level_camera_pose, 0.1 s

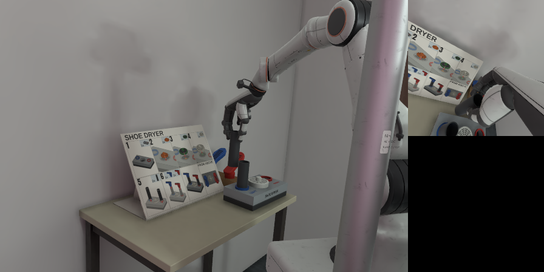R 136 229 1239, 0 100 -1, -54 1 84, 33, tips 22 38 177, 34 91 178, 8 92 178, -14 61 80, -31 59 72. Camera 481, 1 19 98, 100 -6 0
R534557560500600499446501584033t500500500i500500500m500500500r500500500l500500500

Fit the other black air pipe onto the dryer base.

R545557568501600500446501584018t501522494i498489497m500488496l501500500
